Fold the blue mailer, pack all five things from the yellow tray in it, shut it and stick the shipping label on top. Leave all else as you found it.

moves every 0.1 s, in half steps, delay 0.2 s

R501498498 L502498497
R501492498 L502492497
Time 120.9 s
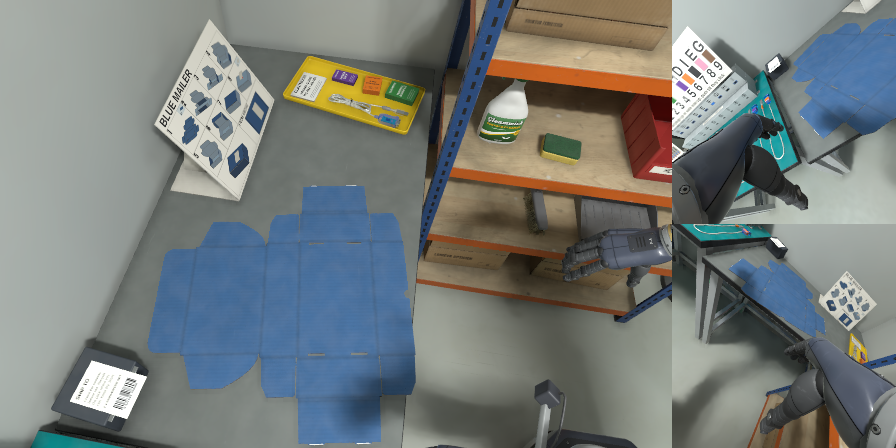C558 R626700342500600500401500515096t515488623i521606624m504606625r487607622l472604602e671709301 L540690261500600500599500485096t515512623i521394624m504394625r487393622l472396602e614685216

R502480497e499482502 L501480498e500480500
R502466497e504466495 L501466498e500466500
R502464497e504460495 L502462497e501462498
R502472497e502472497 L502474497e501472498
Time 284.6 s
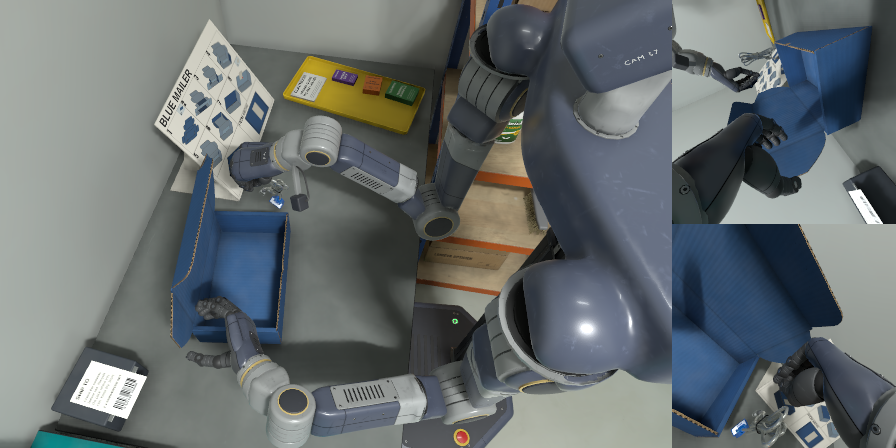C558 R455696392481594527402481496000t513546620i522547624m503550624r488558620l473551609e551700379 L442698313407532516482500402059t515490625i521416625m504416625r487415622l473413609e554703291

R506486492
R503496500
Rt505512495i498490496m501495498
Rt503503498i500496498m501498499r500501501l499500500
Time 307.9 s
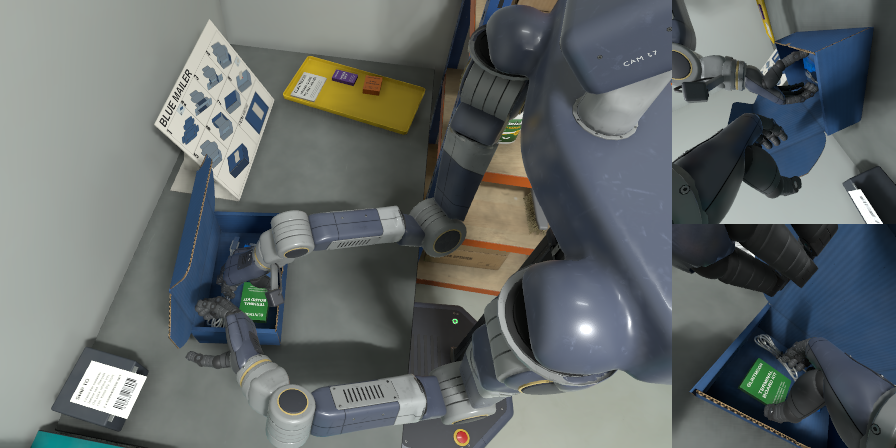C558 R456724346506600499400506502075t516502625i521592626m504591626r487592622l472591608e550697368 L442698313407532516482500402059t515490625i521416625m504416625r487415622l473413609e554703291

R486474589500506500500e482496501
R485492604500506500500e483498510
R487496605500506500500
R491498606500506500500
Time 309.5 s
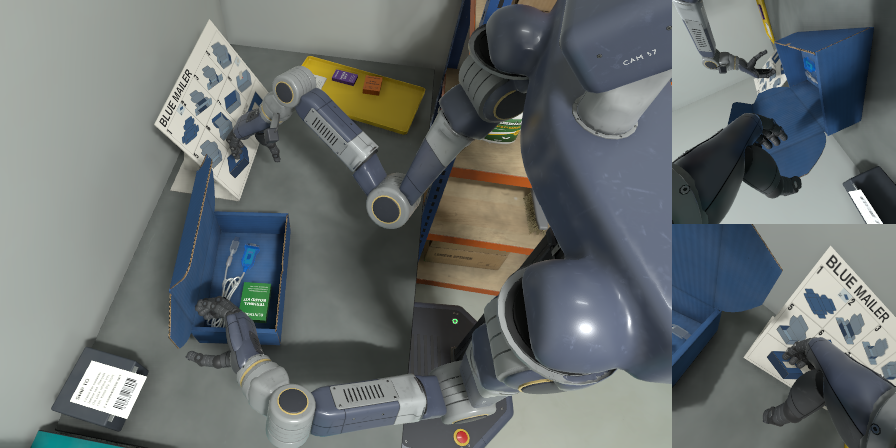C558 R453714427505600498402505517081t515498625i521595625m504595625r487595622l472596606e530693381 L442698313407532516482500402059t515490625i521416625m504416625r487415622l473413609e554703291

R519508602502506501500e463480540
R522508601502506501500
R526508599502506501500
R529508599502506501500
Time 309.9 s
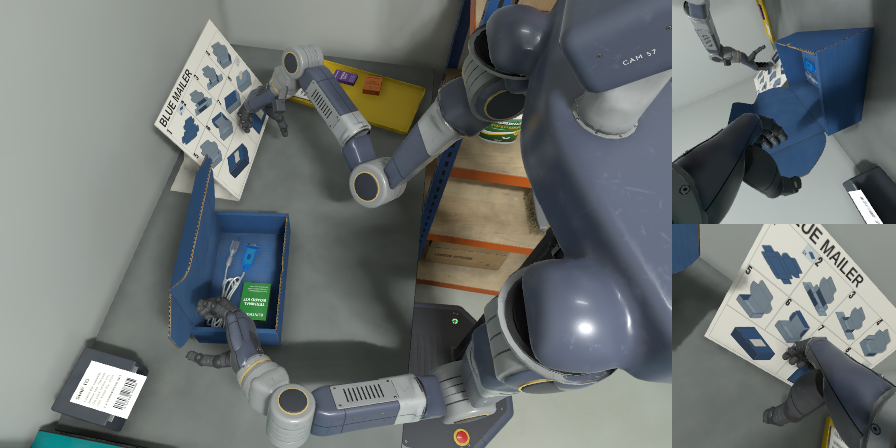C558 R457716453505600498403505522081t515498625i521595625m504595625r487595622l472596606e522689390 L442698313407532516482500402059t515490625i521416625m504416625r487415622l473413609e554703291

R530510597502506501500
R532510598502506501500
R533510597
R540510594502504501500e491472566
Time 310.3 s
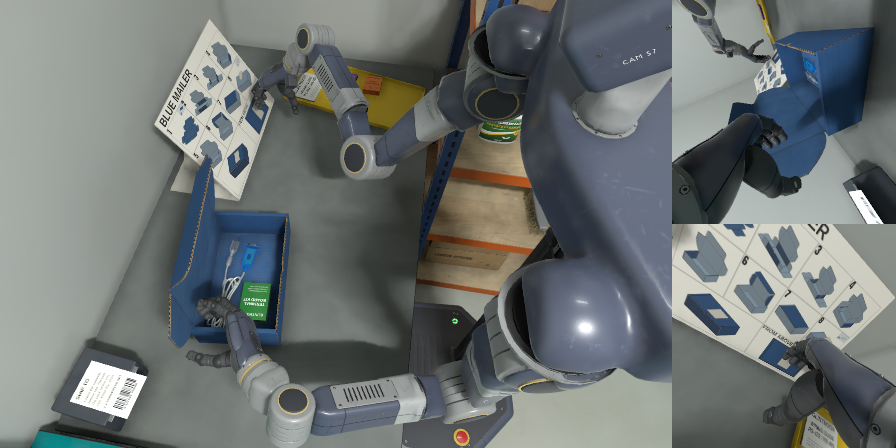C558 R463719475505600498404505526081t515498625i521595625m504595625r487595622l472596606e517685403 L442698313407532516482499402059t515490625i521416625m504416625r487415622l473413609e554703291

R545512591502506501500
R549512589502506501500
R550512590500504500500
R547512590502504501500
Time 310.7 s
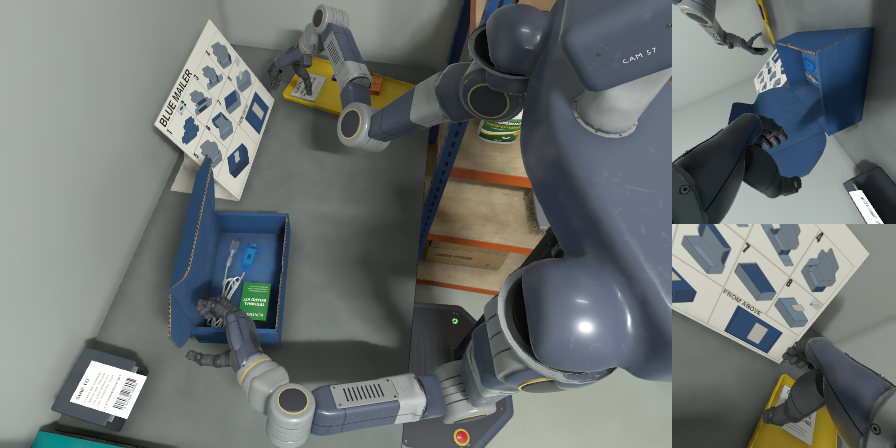C558 R471722496504600498405504530081t515498625i521595625m504595625r487595622l472596606e516680417 L442698314407532516482499402059t515490625i521416625m504416625r487415622l473413609e554703291

R546512582502506501500
R530506550
hold
hold
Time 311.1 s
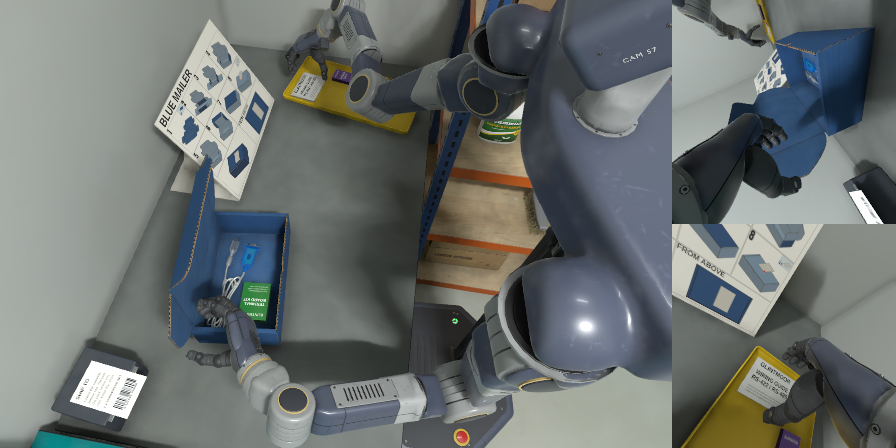C558 R481725514504600497406504533081t515498625i521595625m504595625r487595622l472596606e520673434 L442698314407532516482499402059t515490625i521416625m504416625r487415622l473413609e554703291

hold
hold
hold
hold
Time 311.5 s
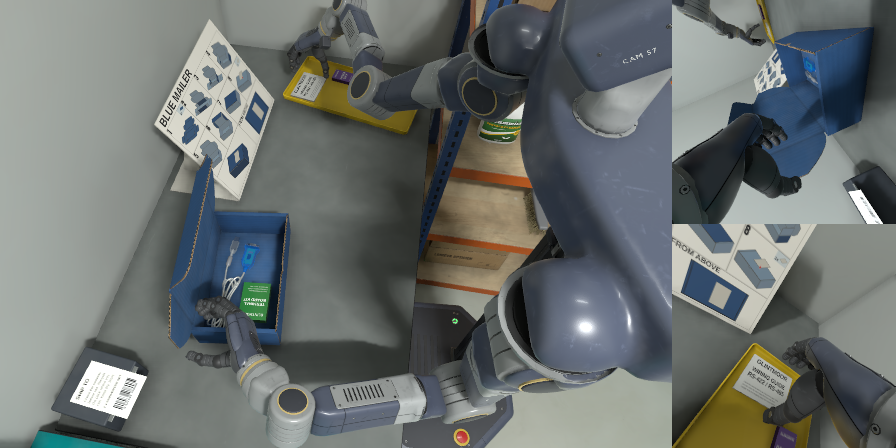C558 R481725515504600498406504533081t515498625i521595625m504595625r487595622l472596606e521673436 L442698313407532516482500402059t515490625i521416625m504416625r487415622l473413609e554703291

R502496497
hold
hold
hold
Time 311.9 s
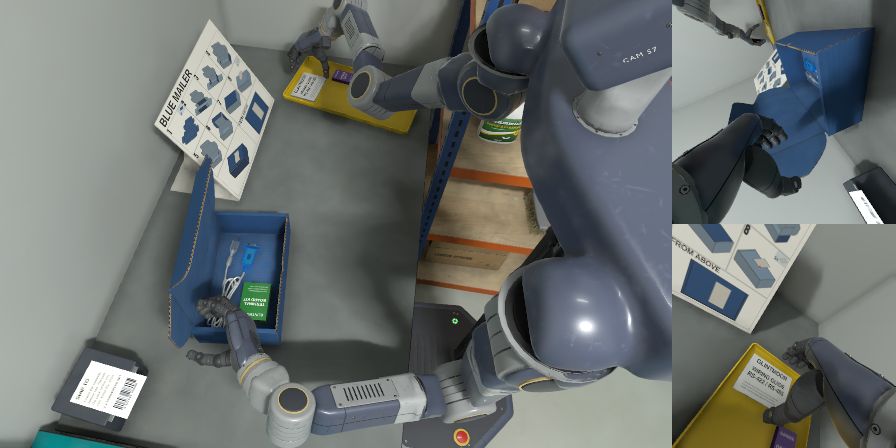C558 R482725515504600498406504533081t515498625i521595625m504595625r487595622l472596606e521673436 L442698314407532516482499402059t515490625i521416625m504416625r487415622l473413609e554703291

hold
Rm500499500l500499501
Rt500497500i499503500m500486497r500493500l500498501
Rt500494500i496507500m501461481r500467491l501483504
Rt500491499i495509499m502455463r502449468l506453493
Rt500493498i496506498m502470458r503458451l507446466
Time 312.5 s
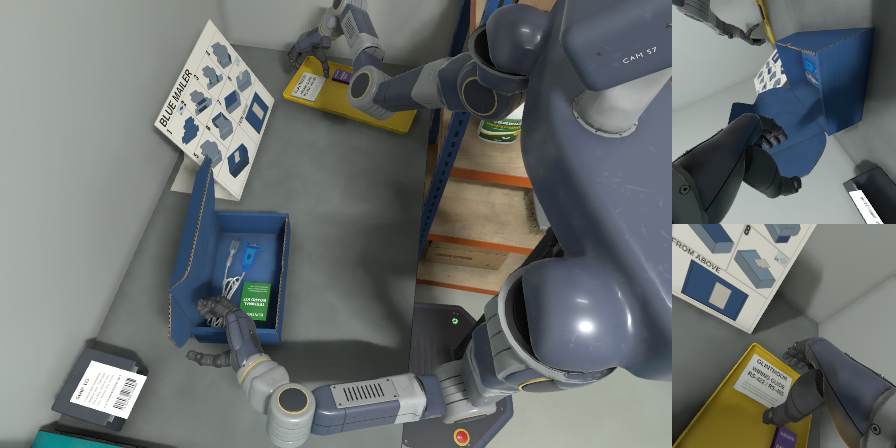C558 R481725515504600498406504533081t515498625i521596625m504590625r487593622l472595607e521673435 L442698314407532516482499402059t515490625i521416625m504416625r487415622l473413609e554703291

Rm501488474r502482459l504467451
Rr501497478l500493466
Rt500499500m500499494l499502486
Rl500501497
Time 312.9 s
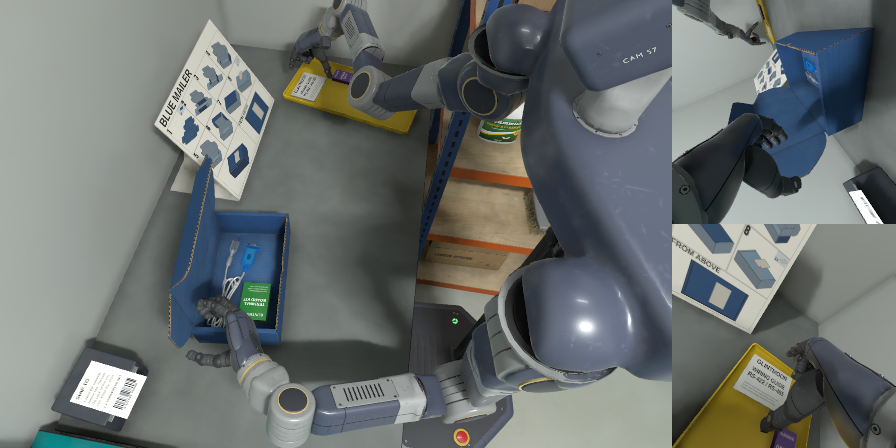C558 R481725515504600498406504533071t515488623i515605624m506544580r490540571l479537568e521673435 L442698314407532516482499402059t515490625i521416625m504416625r487415622l473413609e554703291

Rr500500498l501500497
Rr500500499
R502500497t500502501i499494502
R502518494t500511502i500489502
R503542492t500508502i500487503m500500499r500500499
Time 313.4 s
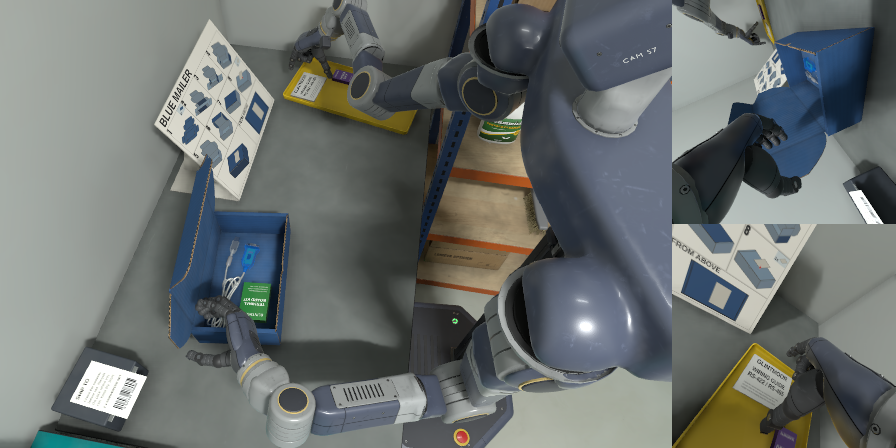C558 R481725515504600498406504533072t515488623i515606624m506544575r490540566l479539560e521673435 L442698314407532516482499402059t515490625i521416625m504416625r487415622l473413609e554703291

R502546494t500502501i500499500m501500500r499500500
R502534497t500501500i500500499r499500500
R502528497r500500501
R502526497m499500500
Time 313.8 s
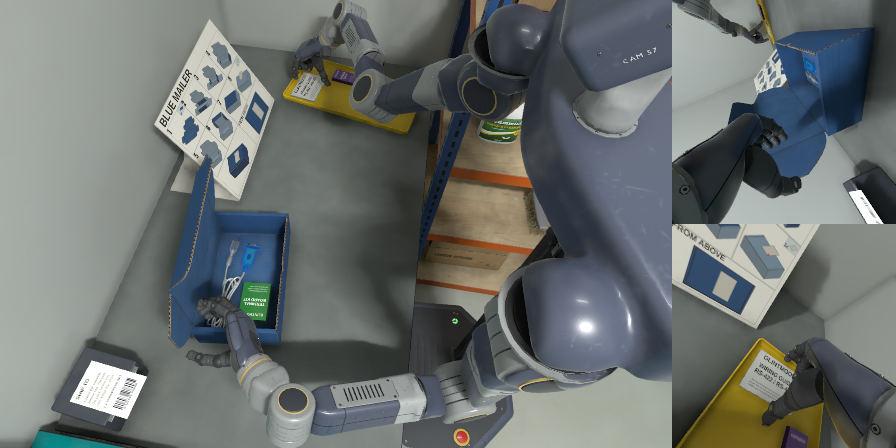C558 R482732514504600498406504533059t515495625i515594626m506544574r490540566l479539560e522675435 L442698314407532516482499402059t515490625i521416625m504416625r487415622l473413609e554703291

R501516498t500502499m499500500
Rt500507501i500491501m500500499r500500499l500500499
Rt500502500i500499501m501500500r500500499l501500500
Rm500500501
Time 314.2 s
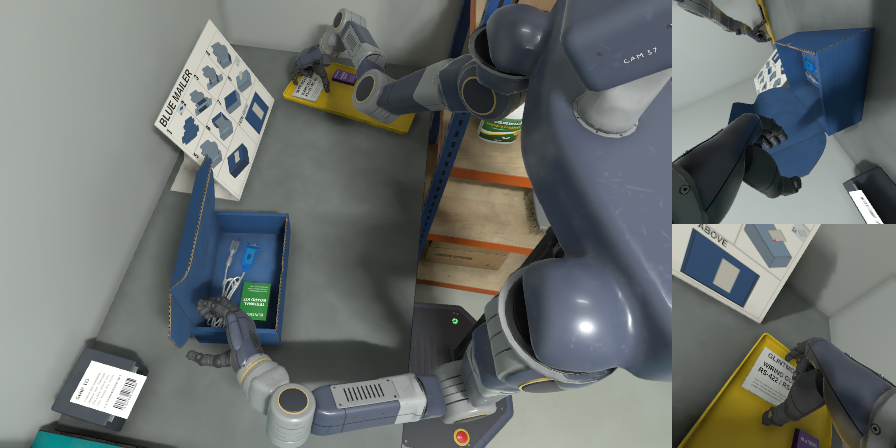C558 R482737514503600498406504533058t515496625i515596625m506544574r490540566l479539560e524675436 L442698313407532516482499402059t515490625i521416625m504416625r487415622l473413609e554703291

Rt500499499i500497500m500500501
R502506497t500505498i500490491
Rt500509493i500489490
R504506498t500510489i500492493
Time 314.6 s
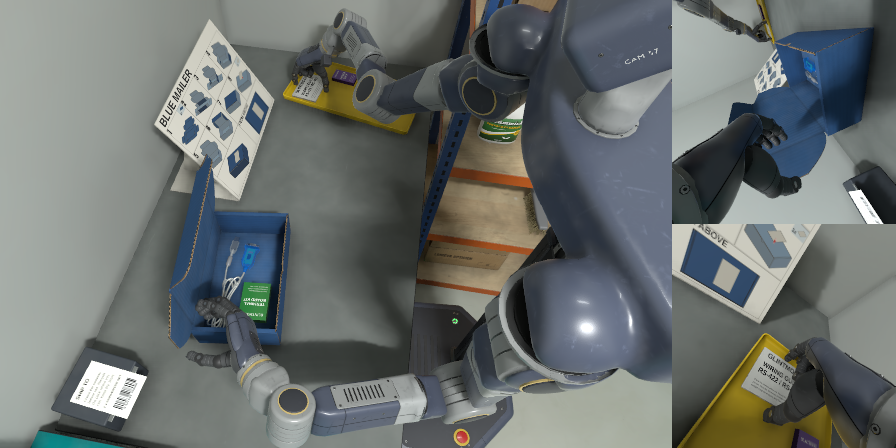C558 R482737514503600498406503533055t515499625i515595626m506544575r490540566l479539559e524675436 L442698313407532516482499402059t515490625i521416625m504416625r487415622l473413609e554703291

Rt500509499i500496503m500500499
Rt500505506i500493504m500500498r500500499l500500499
R501502498t500506500i501490496m500500497r500501498l500500498
R502510497t500507496i501490493m500500497
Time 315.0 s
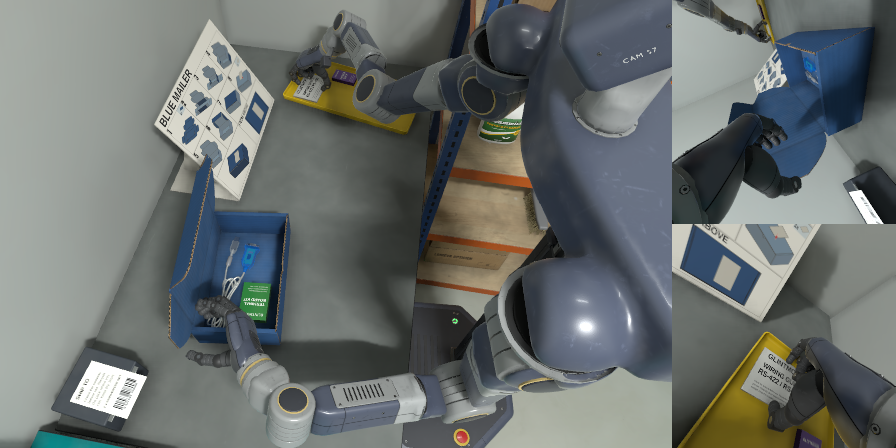C558 R482738514503600498406504533042t515508617i515586617m506544575r490540566l479539559e524675436 L442698314407532516482499402059t515490625i521416625m504416625r487415622l473413609e554703291

Rt500508495m500500497r500501498l500501498
Ri501490497r500500498
Rt500509498i501488498m500500498r500500498l500501498
R501496498i501486498r500500498
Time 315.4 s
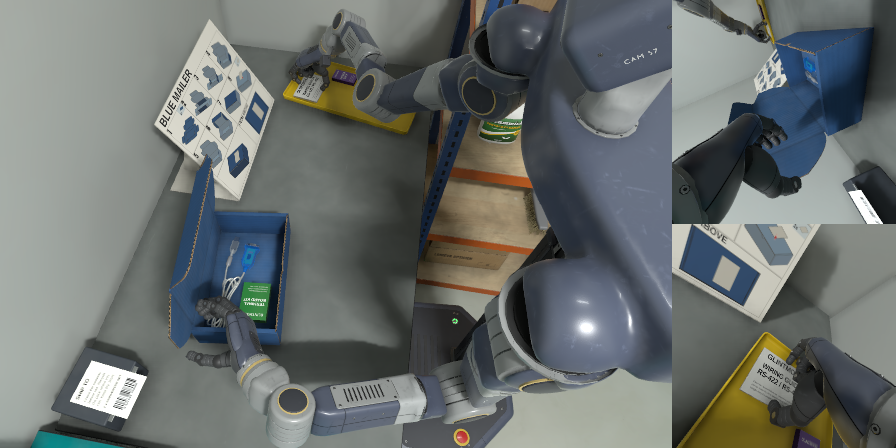C558 R482738514504600498406504533039t515510619i515585615m507544571r490541564l479539557e524675436 L442698313407532516482499402059t515490625i521416625m504416625r487415622l473413609e554703291

R502482497t501512499m500500498
R499448492t501515498m500500498r500501498l500500499e481494486
R495416486t501516498i502488498m500500498r500501498l500500498
R497430488t501517497i502486497m500500498r500501498l500501498
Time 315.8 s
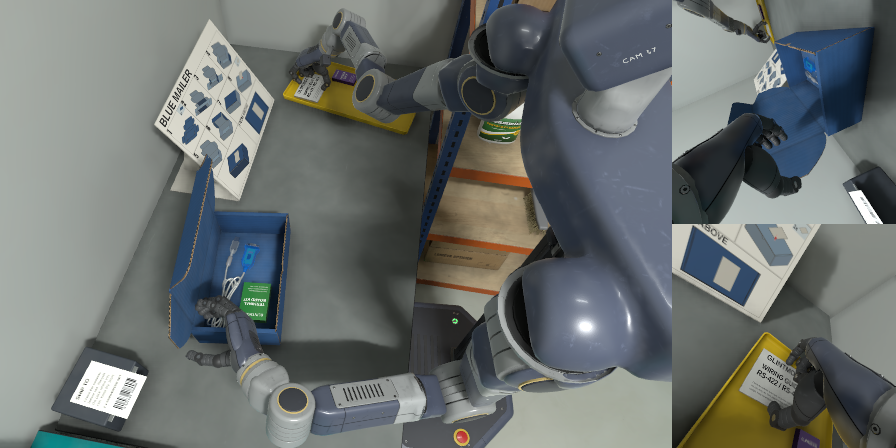C558 R482737514504600498406504533040t515508618i515583615m507544569r490541561l479540555e524675436 L442698314407532516482499402059t515490625i521416625m504416625r487415622l473413609e554703291

R500470493t501518498m500501498r500501498l500501498
Rt500519497i501484496m500501498r500501498l500501498
Rt500518498i501485497m500501498r499501498
Rt500517498m500500498
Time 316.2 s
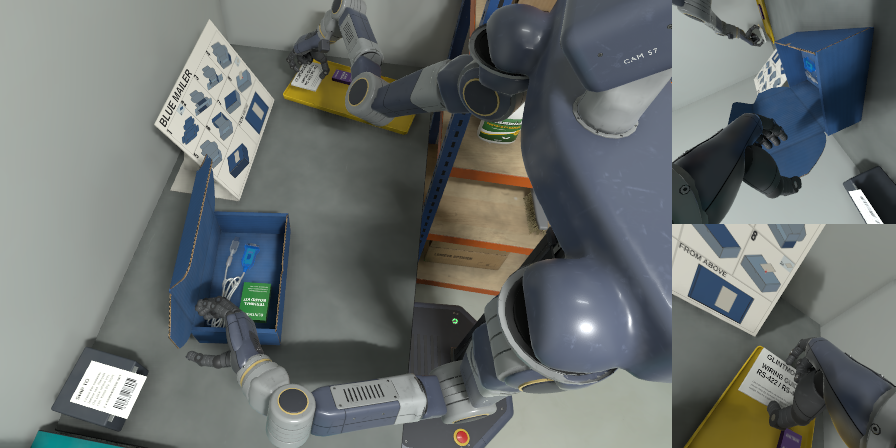C558 R481724512504600498406504533040t516508618i516583615m507544566r490542559l478541553e520674433 L442698313407532516483500402059t515490625i521416625m504416625r487415622l473413609e554703291

hold
Ri502486497m500500499r500500499l500500499
R501496498
R501496498
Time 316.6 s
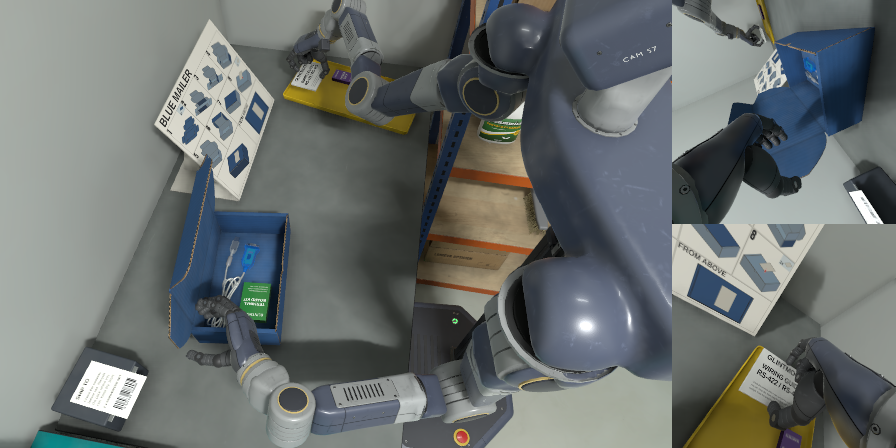C558 R481725512504600498406504533041t515508618i515583615m507545564r489543557l478542552e520674433 L442698314407532516482499402059t515490625i521416625m504416625r487415622l473413609e554703291

hold
hold
R483486460500498500500
R461476421500496500500
R452476404500494500500
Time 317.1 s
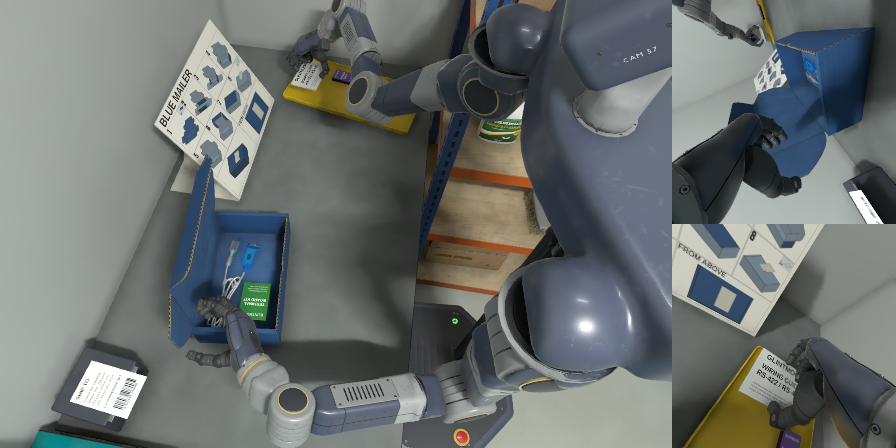C558 R481724512504600498406504533041t515508618i515583615m507545563r490543556l478542551e520674433 L442698314407532516482499402059t515490625i521416625m504416625r487415622l473413609e554703291

R453480405
R456484405500496500500e488522429
R459484405500494500500e493518430
R463484403498494499500
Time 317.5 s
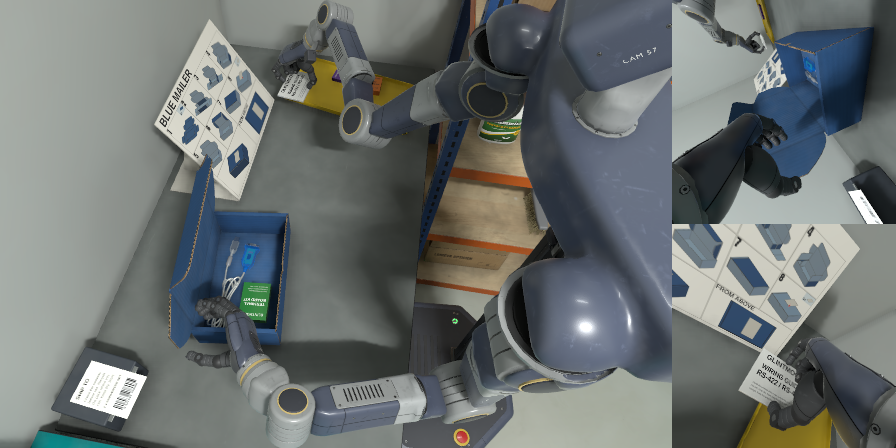C558 R472720496504600499405504531041t515508618i515583615m507545563r490543556l478542551e516680418 L442698313407532516483499402059t515490625i521416625m504416625r487415622l473413609e554703291

R468486402498494499500
R471488401500494500500
R472486400
R474486398497496500500
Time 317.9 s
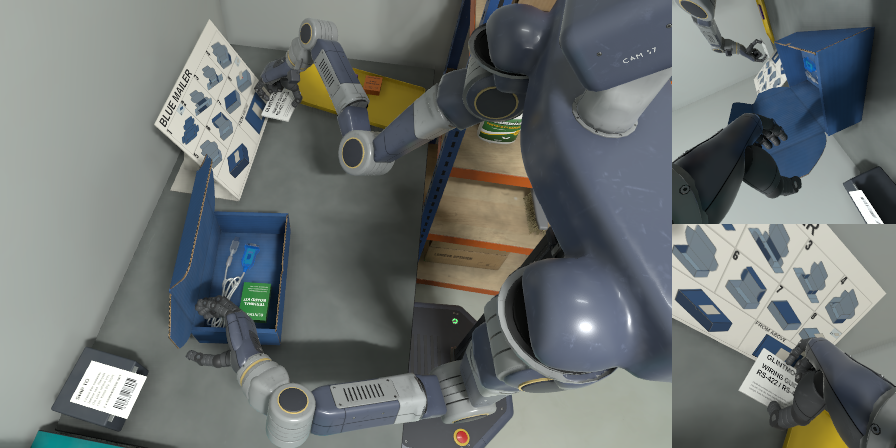C558 R463717473504600499404504526041t515508618i515583615m507545563r490543556l478542551e517685403 L442698314407532516482499402059t515490625i521416625m504416625r487415622l473413609e554703291

R476490398497494500500e521514446
R482492397500494500500e525514446
R486494398500494500500
R488494396500494500500
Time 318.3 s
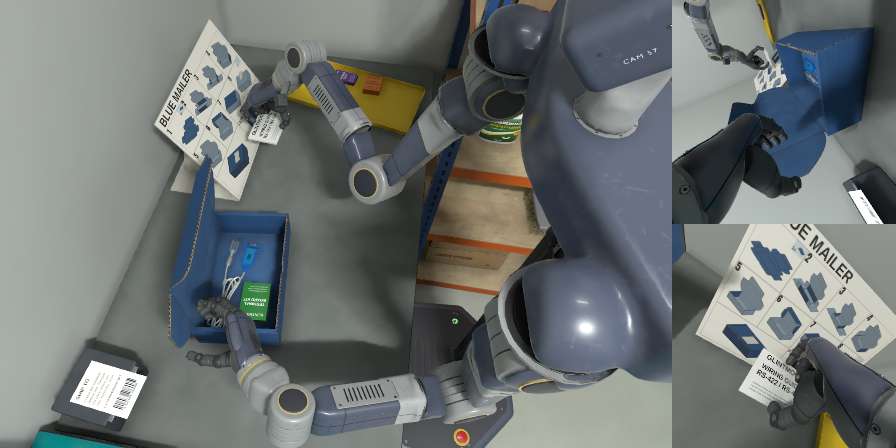C558 R456714450504600498403504523041t515508618i515583615m507545563r490543556l478542551e522689390 L442698313407532516483499402059t515490625i521416625m504416625r487415622l473413609e554703291

R488494396498494499500
R492496397498494499500
R496498398500494500500
R498498396500494500500e536510472
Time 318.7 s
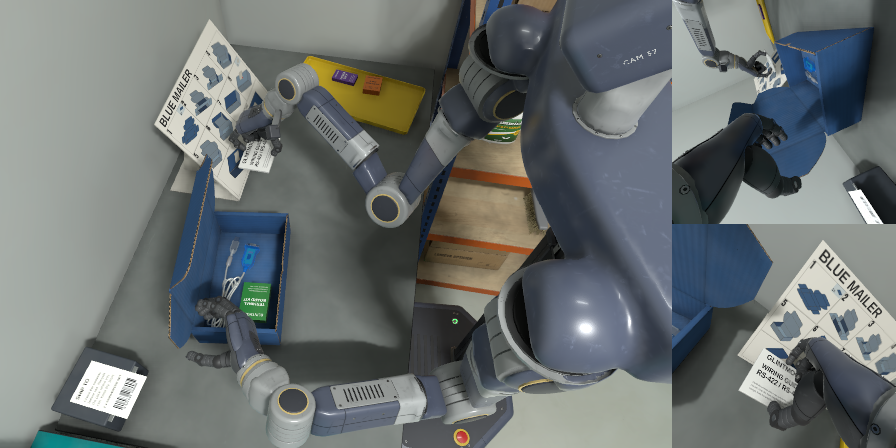C558 R453713427504600499402504519041t515508618i515583615m507545563r490543556l478542551e530693381 L442698313407532516482500402059t515490625i521416625m504416625r487415622l473413609e554703291

R499498394498494499500e530506473
R499498394497492500500e528504479
R499500397500492500500e526504482
R499500397500494500500e520502480
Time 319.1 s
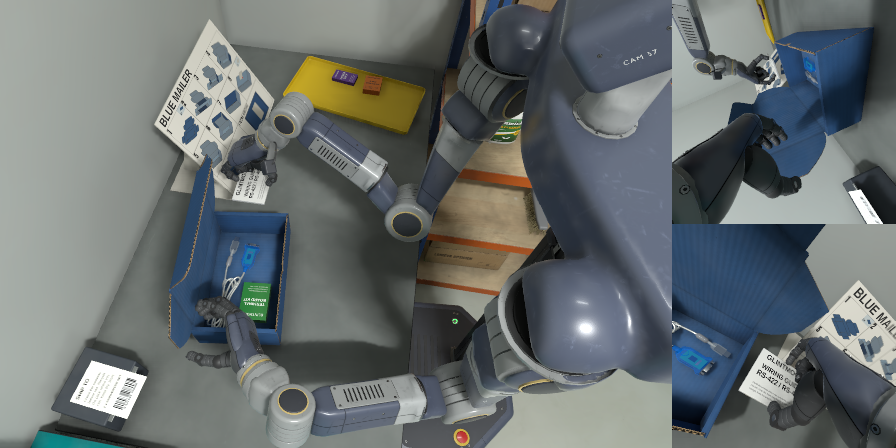C558 R452713404504600499401504514041t515508618i515583615m507545563r490543556l478542551e539695375 L442698313407532516482500402059t515490625i521416625m504416625r487415622l473413609e554703291

R500500396498494499500
R503498395498494499500
R506498398500494500500
R512498397499494502500
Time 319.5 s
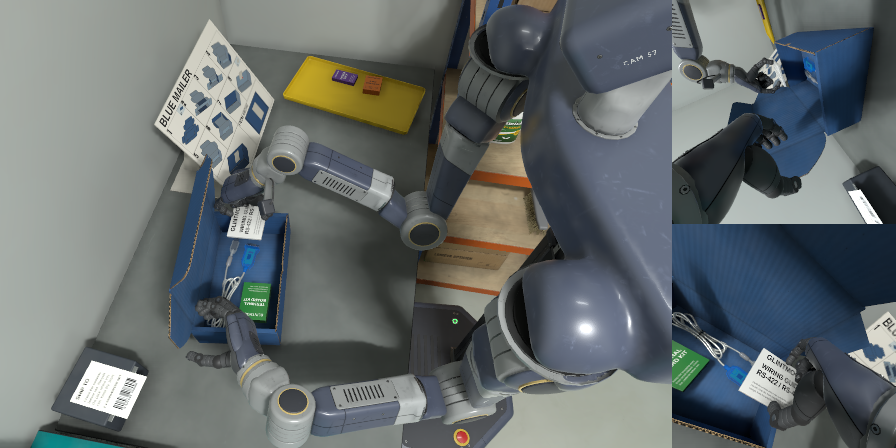C558 R452713381504600499401504509041t515508618i515583615m507545563r490543556l478542551e544696371 L442698313407532516482500402059t515490625i521416625m504416625r487415622l473413609e554703291

R516500398499494502500
R518508402500494500500
R518522409500494500500e514494481
R513552440
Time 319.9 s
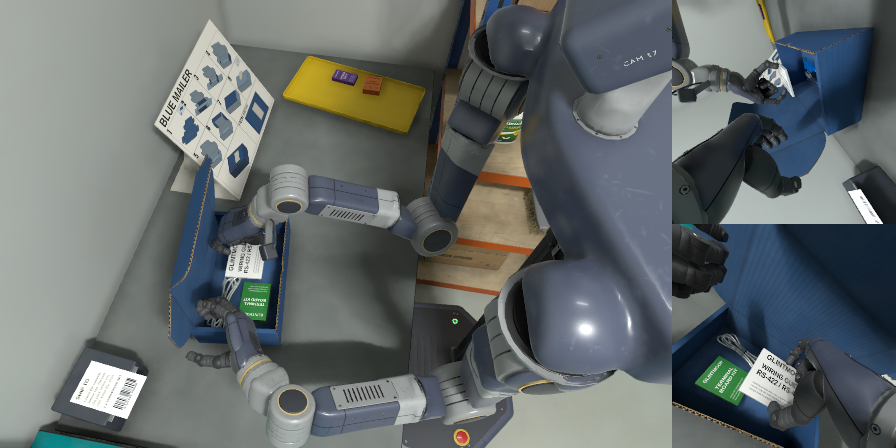C558 R454713358504600499400504505041t515508618i515583615m507545563r490543556l478542551e547696367 L442698313407532516482500402059t515490625i521416625m504416625r487415622l473413609e554703291

R506576475
R502570497
R503548502
R503536502
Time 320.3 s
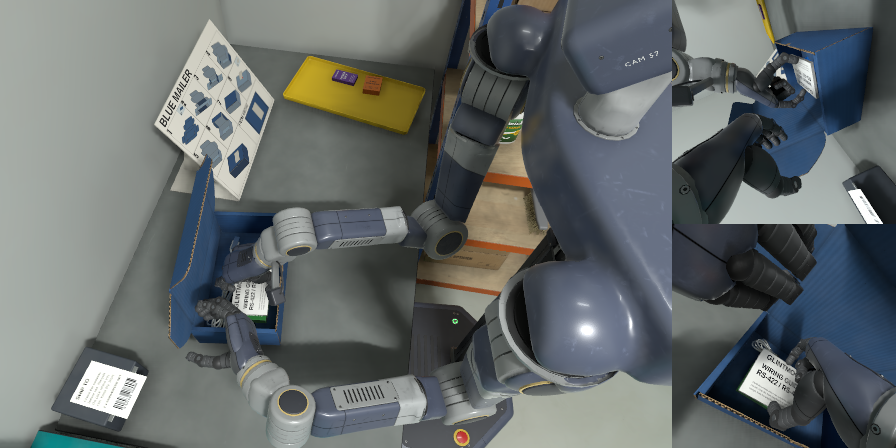C558 R456722345504600500400504502041t515508618i515583615m507545563r490543556l478542551e551696367 L442698313407532516482500402059t515490625i521416625m504416625r487415622l473413609e554703291

R502528501
R502516501
hold
hold
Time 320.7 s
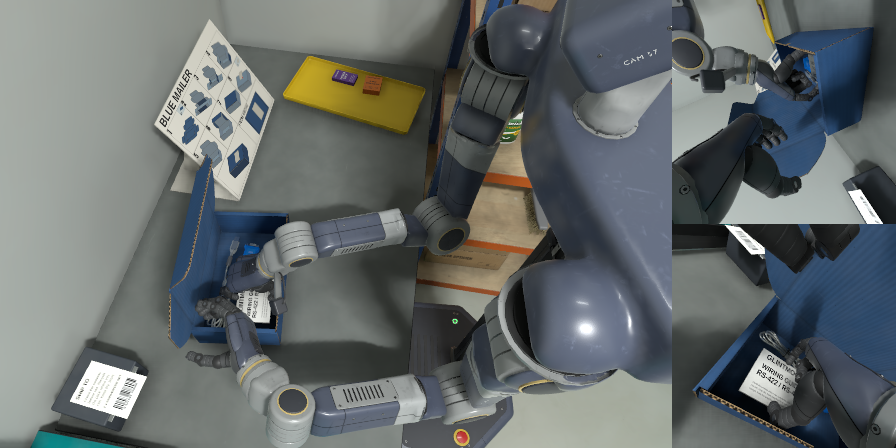C558 R456733344504600499400504502041t515508618i515583615m507545563r490543556l478542551e553698370 L442698313407532516482500402059t515490625i521416625m504416625r487415622l473413609e554703291

hold
R502500501
Rt501508500i501493499
Rt500501500i500500501
R499498502t500498503i500502503
R497498500t500498504i500503505
R499474504t500496506i500504506
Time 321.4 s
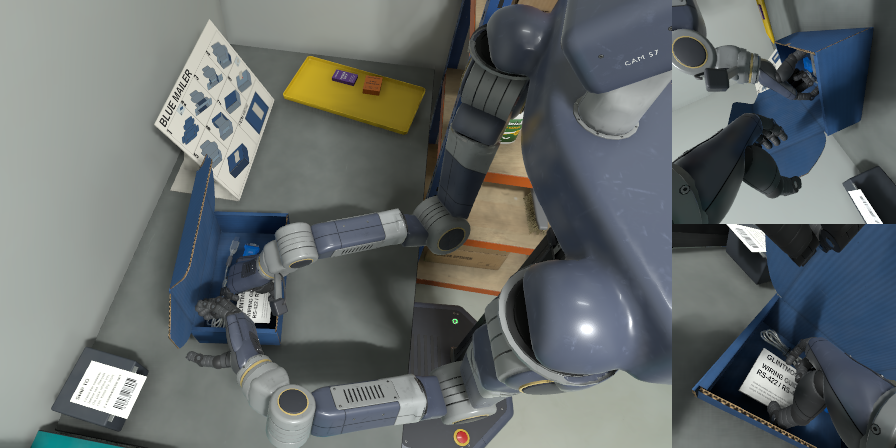C558 R456734345504600499400504502041t515508618i516583616m507545563r490543556l478542551e553698370 L442698313407532516482500402059t515490625i521416625m504416625r487415622l473413609e554703291

R500434510t495494504i500507507m500499503r500499502l500500501
R500408520t501495503m500499506r500498504l501497503
R499408534i500503502m500500506r500499503l501499504
R496432559t503499500m500500506r500499506l501498504e480490487
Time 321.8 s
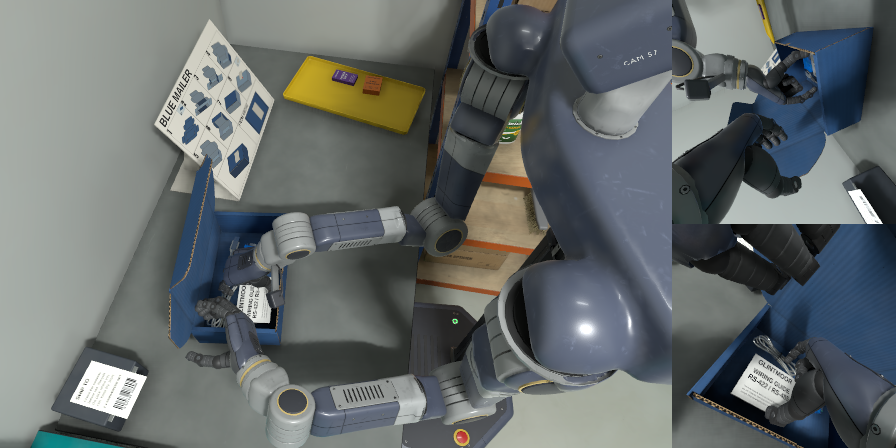C558 R455724346504600499400504502051t513502624i515592624m507544565r490542557l478541552e551697368 L442698313407532516482500402059t515490625i521416625m504416625r487415622l473413609e554703291

R492466584t500500499m500500505l501500505
R490490600500502500500r500499505
R491498606500504500500i500501500m500500502r500500502l500500502
R493498607r500500502l500500501
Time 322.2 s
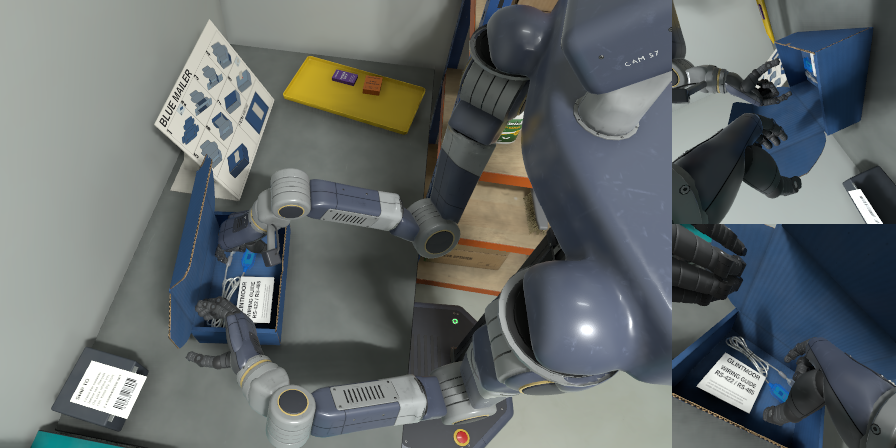C558 R454712357504600499400504502053t516500625i515593625m507544572r490541563l479539557e547695367 L442698313407532517482500402059t515490625i521416625m504416625r487415622l473413609e554703291

R495498604502502501500r500500501l500500501
R498498603502504501500
R502500604e478498513
R504500605499502502500e476496512
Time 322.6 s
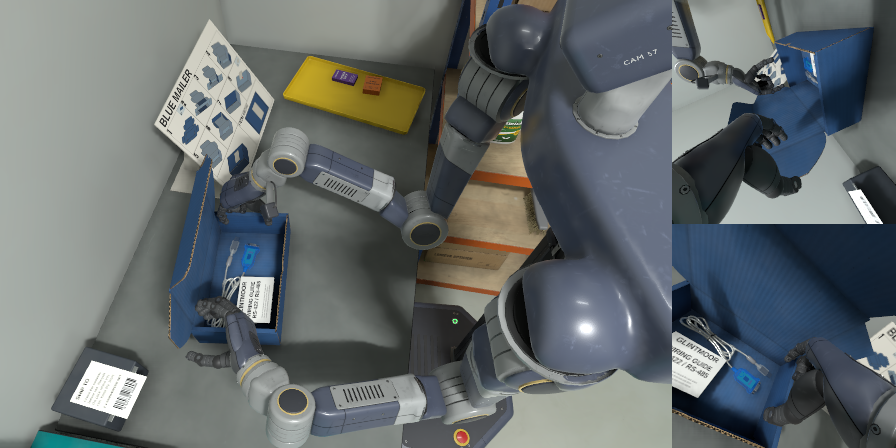C558 R452712383503600500400503505053t515500624i515593625m507544574r490540566l478539559e544696372 L442698313407532516482500402059t515490625i521416625m504416625r487415622l473413609e554703291

R504498602500502503500
R508498603502504501500
R514500602
R516502602500502500500
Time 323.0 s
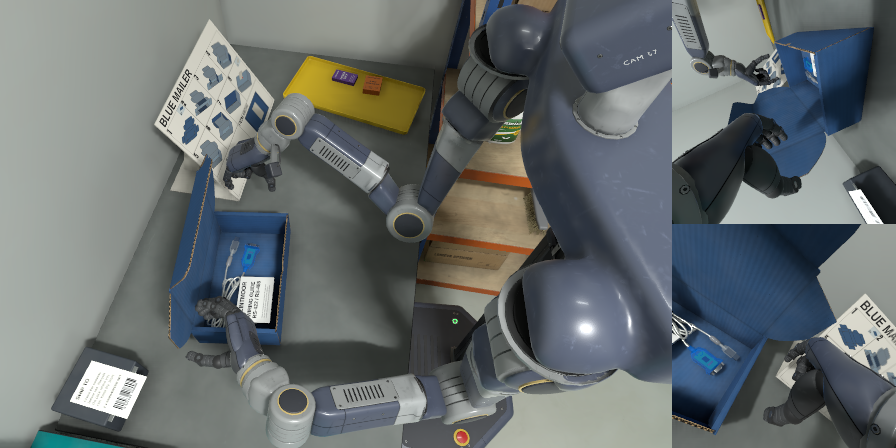C558 R452712403503600499400503506053t515500624i515593625m507544574r490540566l478539559e538695375 L442698313407532516482500402059t515490625i521416625m504416625r487415622l473413609e554703291

R519502602
R523502600500504503500e467488528
R526504599
R532502598
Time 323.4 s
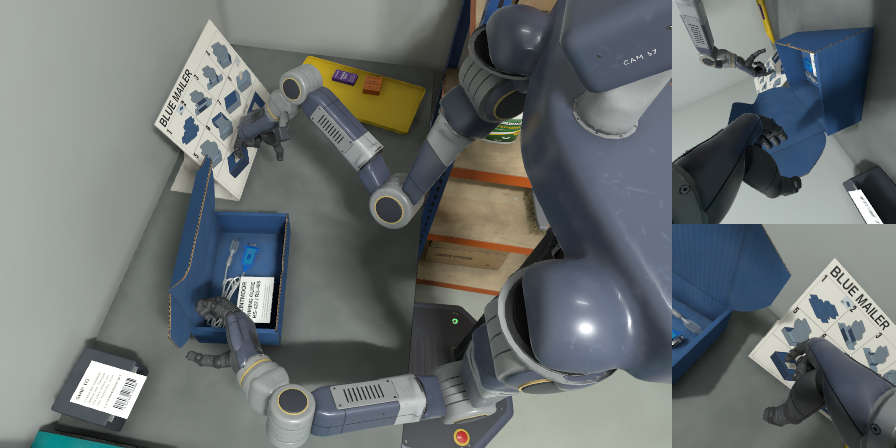C558 R456713429503600499400503508053t515500624i515593625m507544574r490540566l478539559e531694382 L442698313407532516482500402059t515490625i521416625m504416625r487415622l473413609e554703291

R538504596500504500500
R546506592
R550506590502502501500
R553506589502502501500
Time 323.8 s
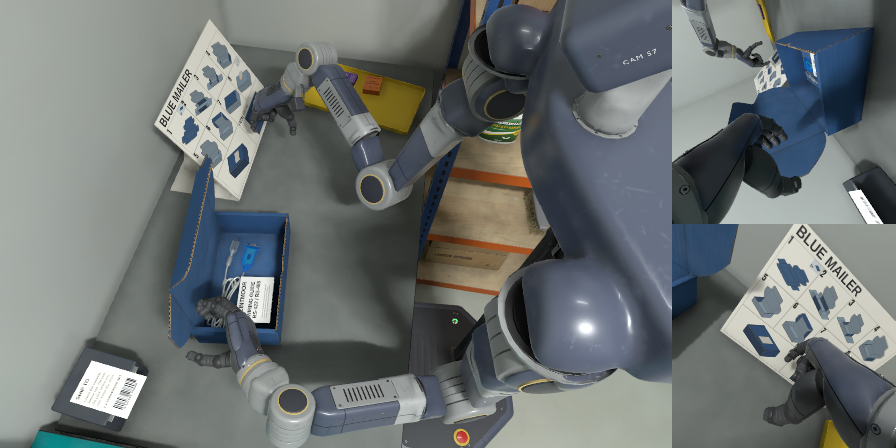C558 R462714448502600499401502510053t515500624i515593625m507544574r490540566l478539559e525691390 L442698313407532516482500402059t515490625i521416625m504416625r487415622l473413609e554703291

R554506588e483486550
R559508584500504500500e486484549
R564508578
R568508576502502501500
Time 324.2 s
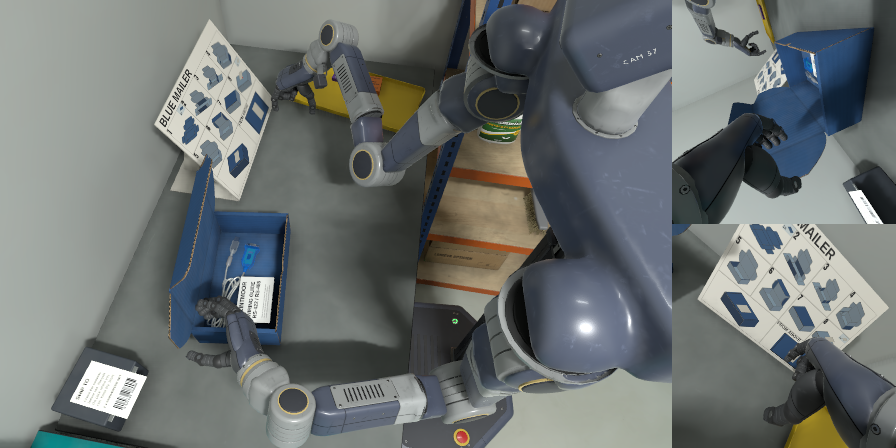C558 R473715468501600499401501512053t515500624i515593625m507544574r490540566l478539559e522689401 L442698313407532516482500402059t515490625i521416625m504416625r487415622l473413609e554703291

R572508574502502501500
R573510572
R573510572500504500500
R577510567
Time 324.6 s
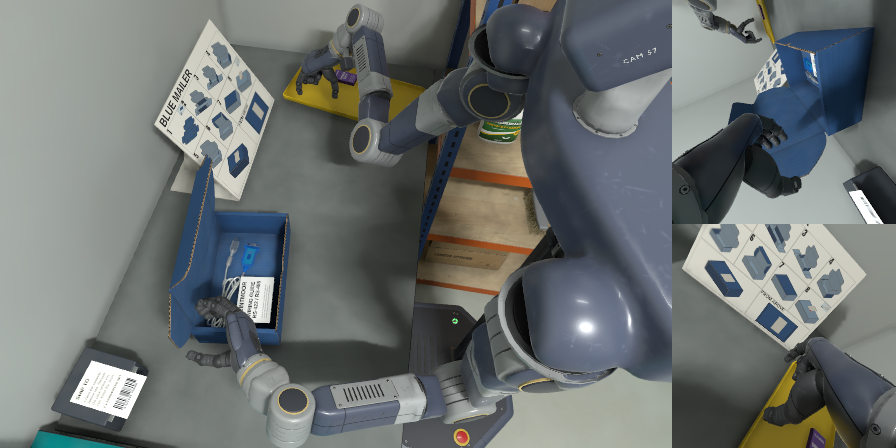C558 R489718487500600499401501514053t515500624i515593625m507544574r490540566l478539559e522687413 L442698313407532516482499402059t515490625i521416625m504416625r487415622l473413609e554703291

R582510561502502501500
R587512555502502501500e522486551
R588512553
R586512552502502501500
